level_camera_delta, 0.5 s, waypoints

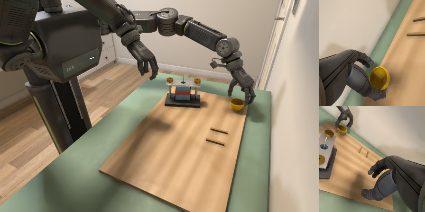R -54 291 626, 0 100 0, 76 0 -65, 36, tips 13 15 104, 20 63 105, 5 64 105, -8 33 55, -18 32 50. L 294 413 638, 0 100 1, -57 -1 82, 66, tips 12 0 104, 20 -79 105, 5 -79 105, -9 -34 55, -18 -33 50. Base. Camera 1261, -2 57 82, 100 4 0

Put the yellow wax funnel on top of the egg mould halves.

R500500500500500500499t499500500m500499500r500500500l500500499 L500517500499500500501t501500500i500500500m500500500r500500499l500500500 B500500500
